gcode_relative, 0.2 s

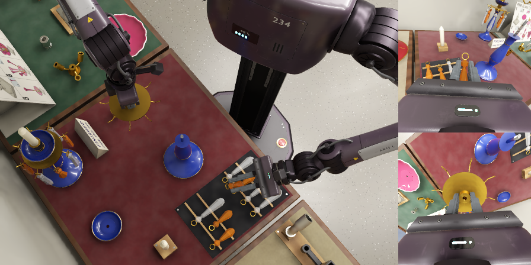R 307 -267 296, 0 0 -100, 73 68 0, 26. L 362 80 153, 55 -75 -36, -77 -63 13, 17. Base. Camera 656 92 1387, -30 -13 -95, -44 90 2

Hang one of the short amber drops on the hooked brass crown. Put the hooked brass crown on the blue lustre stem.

T1 G91 G1 X23.2 Y37.4 Z8.8 A0.3 B-0.4 C7.4 S0.0
T2 G91 G1 X-21.3 Y4.6 Z12.6 A-5.3 B-5.5 C-3.0 S0.1
